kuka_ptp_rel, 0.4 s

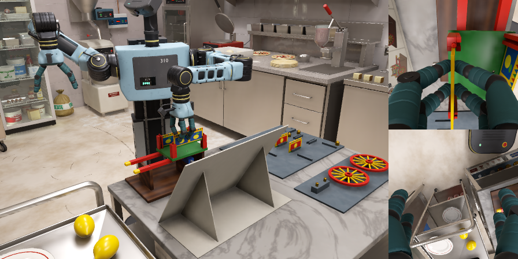R joints 45 132 -20 125 -48 97 104, 263 -395 364, 0 0 -100, 0 100 0, 112, tips 19 -66 131, 19 66 131, -19 66 131, -19 -66 131. L joints 90 19 -86 89 -90 94 -90, 470 22 188, 0 1 -100, -94 -34 -1, 0, tips 18 7 130, 19 -7 130, -19 -7 131, -19 6 130. Torso joints 719. Base. Camera 1523 -227 645, -90 25 -37, 28 96 -2

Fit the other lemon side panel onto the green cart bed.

R: PTP_REL {A1 0.05, A2 0.02, A3 -0.04, A4 0.02, A5 0.00, A6 0.00, A7 -0.02}
L: PTP_REL {A1 -1.94, A2 0.08, A3 -1.47, A4 0.12, A5 -1.81, A6 -2.12, A7 0.04}
L: GRIP(0.3)
L: SET_thumb({thumb_x 1.0, thumb_y 0.8, thumb_z 0.9})
L: SET_index({index_x 0.0, index_y 0.1, index_z -1.0})
L: SET_ring({ring_x 0.0, ring_y 0.6, ring_z 1.0})
